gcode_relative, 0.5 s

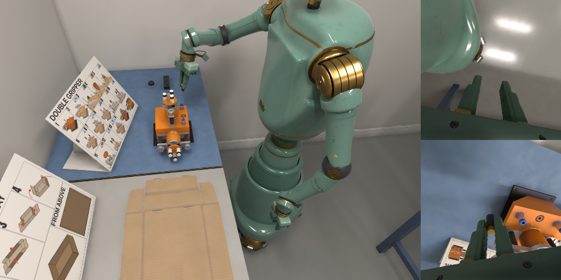R 455 -202 965, 19 10 -98, -49 87 0, 13. L 74 282 483, 0 0 -100, 2 100 0, 30. Base. Camera 512 805 1638, -13 -69 -71, -99 16 3

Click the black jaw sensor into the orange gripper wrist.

T1 G91 G1 X8.6 Y103.6 Z6.4 A-0.3 B0.0 C0.4 S0.0
